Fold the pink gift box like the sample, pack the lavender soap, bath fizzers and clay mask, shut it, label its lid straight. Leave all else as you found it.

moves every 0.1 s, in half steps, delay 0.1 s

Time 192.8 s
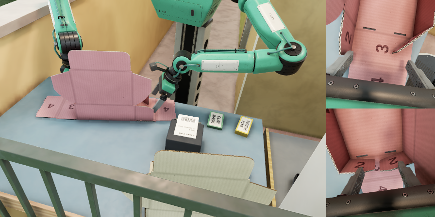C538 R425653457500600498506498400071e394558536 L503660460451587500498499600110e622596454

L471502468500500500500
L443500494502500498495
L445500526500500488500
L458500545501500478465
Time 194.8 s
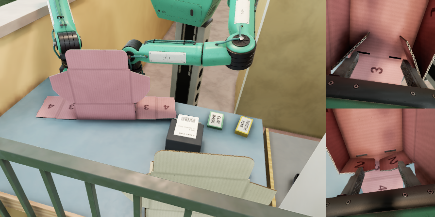C538 R424653457500600498506498400071e394557536 L482657462500600500498500600077e575591445

L551488505500480498460
L543496504500470498460
L535498503500466500473
L531500502502464500500
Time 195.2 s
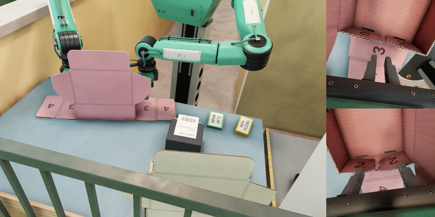C538 R424653457500600498506498400071e394558536 L493655463500600500481500598000e585591445

L528500500502462498500
L529500502500464498500e526500500
L527500502500464500500
L529500502500464500500
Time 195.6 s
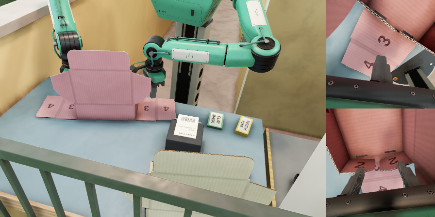C538 R424653457500600498506498400071e394558536 L500655463500600500454500589000e592592445

L529500502500464500500
L529500502500464500500
L529502502502464498500
L529500502502464498500
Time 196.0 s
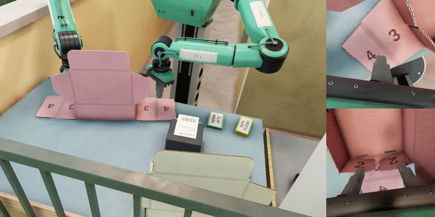C538 R424653457500600498506498400071e394558536 L507655464500600500431500573000e599594447

L527500502500464500500
L527500502500464500500
L529500502500464500500
L528502500500464500500e529496506
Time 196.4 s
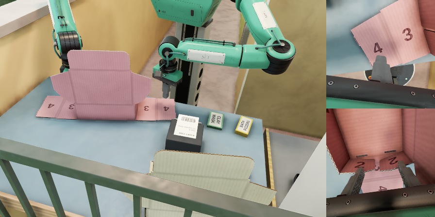C538 R424653457500600498506498400071e394558536 L513654464500600500414500551000e606595448

L528508500500464500500e529500508
L528512498500464500500
L529522494500464498500
L531532489500464498500
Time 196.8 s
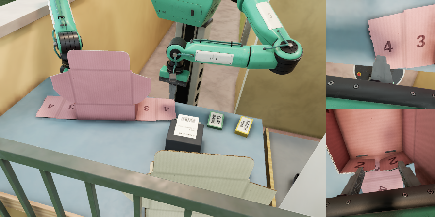C538 R424653457500600498506498400071e394558536 L520656463500600500403500525000e613596450

L532544487502464500500
L528548486500468500500
L517532489500480500500
hold
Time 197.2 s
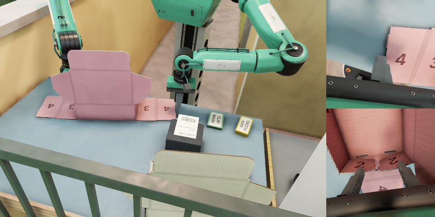C538 R424653457500600498506498400071e394558536 L527666461500600500400500500000e619600454

hold
L498500500
hold
hold
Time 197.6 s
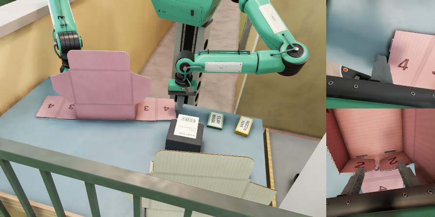C538 R424653457500600498506498400071e394558536 L527666460500600501400500499000e619600454

L496502501
L494502501
hold
L496500499
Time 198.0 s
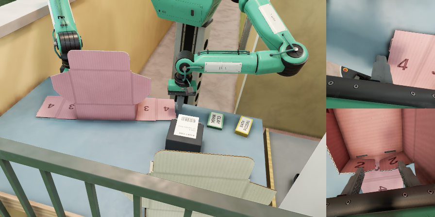C538 R424653457500600498506498400071e394558536 L526666461500600501400500499000e619600454

hold
hold
L496510503500498498500
L494520503
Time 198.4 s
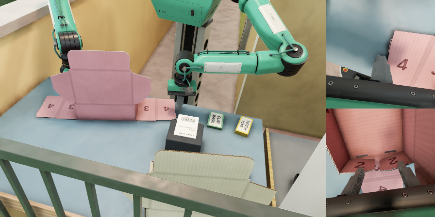C538 R424653457500600498506498400071e394558536 L526667460500600500400500498000e618600454

L494522501
L494516499
L490510499
L484500500
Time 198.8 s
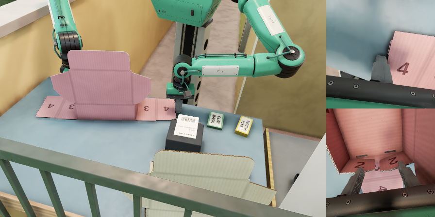C538 R424653457500600498506498400071e394558536 L525671461501600500400501498000e616602454

L484490498
L488474498498500502500e497486492
L484462498494500517500
L477456497488500530500
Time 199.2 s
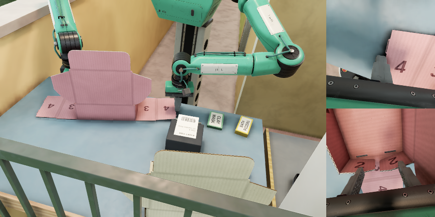C538 R424653457500600497506498400071e394558536 L524666461496600499400496498000e617600454

L471456498485498537500
L463458497487498538500
L453458497489498534500
L443458496488496530500
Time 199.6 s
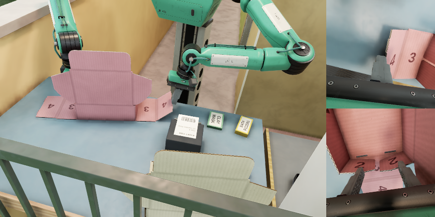C538 R424653457500600497505497400071e394558536 L517657460471595490404471498000e625599456

L437460497493498519500
L433460500497500508535e450498477
L431468498499500504500e440502476
L426482495499500506540e439512485
